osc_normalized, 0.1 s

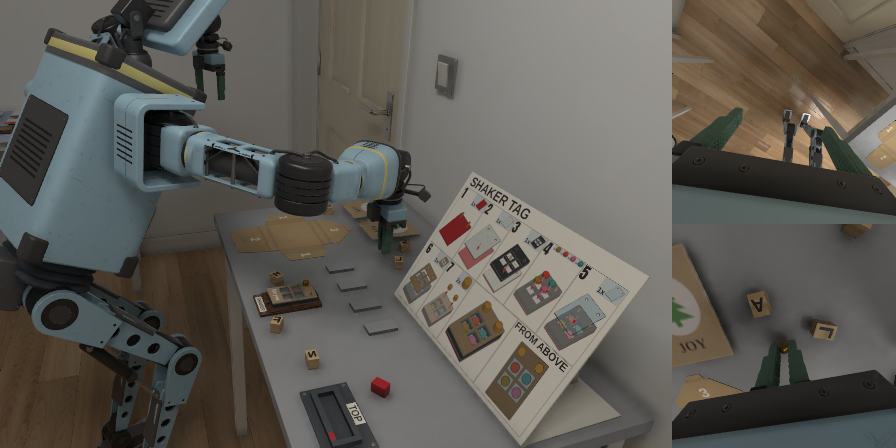R 454 -521 28, 1 1 -100, -41 -91 -1, 12. L 468 243 256, 0 0 -100, 0 -100 0, 110. Base. Camera -419 -1244 622, 63 64 -43, 72 -69 4

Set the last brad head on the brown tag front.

[-0.053, -0.009, 0.077, 0.000, 0.000, 0.000, 1.00, 0.000, 0.000, 0.000, 0.000, 0.000, 0.000, -1.00, 0.000, 0.000, 0.000]
